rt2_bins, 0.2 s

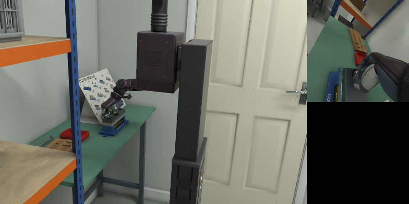R 395 -284 92, 3 6 -100, 54 84 7, 2, tips 15 28 90, 15 50 92, 6 37 57, -8 34 52, -17 33 47. Base. Camera -247 1107 663, 25 -92 -30, -96 -28 4

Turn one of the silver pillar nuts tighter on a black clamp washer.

0 128 128 127 128 127 103 255 128 128 128 128 128 128 128 128 128 128 128 128 127 128 127 128 128 128
